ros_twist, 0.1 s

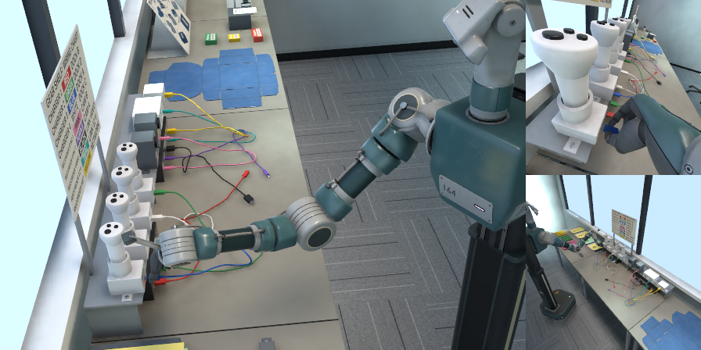R 624 -433 142, 33 -23 -92, -57 -82 0, 2, tips 15 34 124, 16 58 125, 7 45 63, -10 43 56, -22 42 51. Base. Camera 995 636 1168, -45 -69 -57, -82 57 -5

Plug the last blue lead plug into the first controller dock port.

twist: {linear: {x: 0.000, y: 0.000, z: 0.000}, angular: {x: 0.00, y: 0.00, z: 0.00}}
gripper: {position: 0.000}
thumb: {thumb_x: 0.001, thumb_y: 0.021, thumb_z: -0.011}
index: {index_x: 0.010, index_y: -0.012, index_z: -0.011}
middle: {middle_x: 0.000, middle_y: 0.000, middle_z: 0.000}
ring: {ring_x: 0.000, ring_y: 0.000, ring_z: 0.000}
little: {little_x: 0.000, little_y: 0.000, little_z: 0.000}
cmd_vel: {linear: {x: 0.000, y: 0.000}, angular: {z: 0.00}}
